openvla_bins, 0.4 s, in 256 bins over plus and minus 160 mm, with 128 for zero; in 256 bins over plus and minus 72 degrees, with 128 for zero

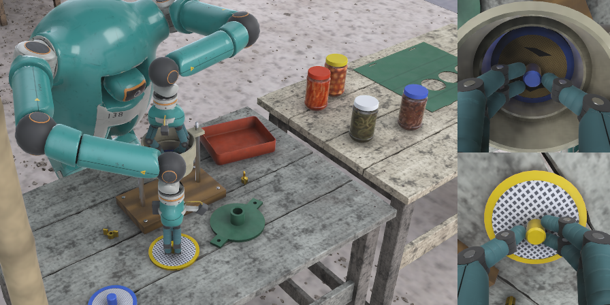R -134 224 1546, -1 81 58, 2 58 -81, 17, tips 0 -17 145, 12 16 146, -12 17 147. L -155 0 1626, -1 81 58, -100 -2 1, 18, tips 0 18 146, 12 -17 147, -12 -17 146. Base. Camera 1110, 1 -81 -58

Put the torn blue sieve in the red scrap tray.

128 111 115 128 128 128 80 128 120 128 128 136 128 128 136 128 128 130 129 128 128 128 1 128 125 127 128 130 127 128 129 127 128 128 128
